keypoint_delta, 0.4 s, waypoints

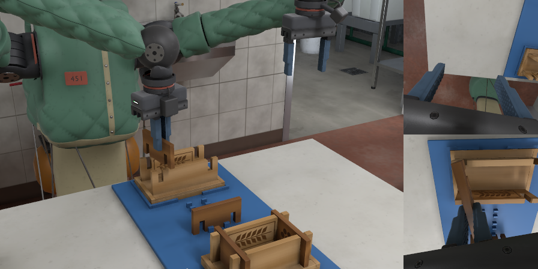R -87 456 981, 1 100 0, 79 0 62, 9. L 234 328 1109, 0 100 0, -94 0 -34, 76. Camera 597, 0 41 91, 100 0 0

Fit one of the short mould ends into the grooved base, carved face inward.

R488505506502500509492501490 L500501500
